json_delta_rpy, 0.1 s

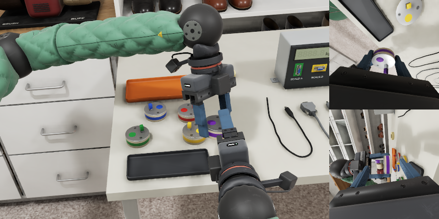R 619 562 120, -6 100 -8, 15 -7 -99, 84. L 599 604 109, 15 -29 -95, 73 68 -9, 59. Camera 552 13 585, -8 80 -59, 100 6 -5

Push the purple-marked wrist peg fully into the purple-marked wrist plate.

{"right": {"position": {"x": -0.2, "y": 3.2, "z": -0.3}, "rotation": {"roll": -0.2, "pitch": 3.0, "yaw": -0.2}}, "left": {"position": {"x": 0.1, "y": -0.1, "z": 0.0}, "grip": 0.45}}
